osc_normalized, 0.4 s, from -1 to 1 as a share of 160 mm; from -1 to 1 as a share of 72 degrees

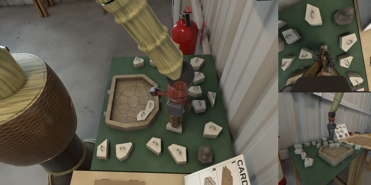R 597 -208 61, 0 0 -100, -56 -83 1, 3. Base. Camera 436 -567 780, 7 60 -80, 97 -23 -9

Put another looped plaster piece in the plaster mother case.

[-0.131, 0.450, 0.337, 0.002, -0.003, 0.565, 1.00, 0.000, 0.000, 0.000]
